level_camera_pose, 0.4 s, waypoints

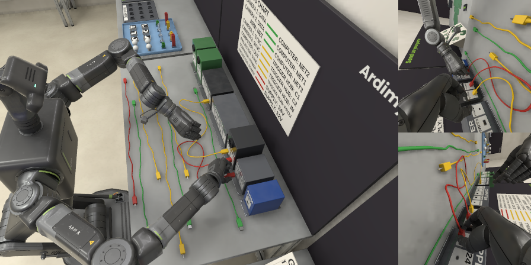R 115 846 477, 69 70 18, -25 1 97, 3, tips 16 34 124, 16 59 125, 7 45 63, -10 43 56, -22 42 51. L -6 769 622, 66 70 26, -37 0 93, 10, tips 15 -29 124, 15 -65 125, 6 -43 74, -10 -41 66, -22 -39 60. Base. Camera 1777, 0 78 63, 100 0 0
R529712369569570518475501597003t500500500i500500500m500500500r500500500l500500500 L498692405566570526463500593010t500500500i500500500m500500500r500500500l500500500 B500500500

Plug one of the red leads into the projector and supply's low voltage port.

R530711369569570518475501597000t502517494i502485494r500499501l501499501 L498692405566570526464500593010i501500500r500500499 B500499500
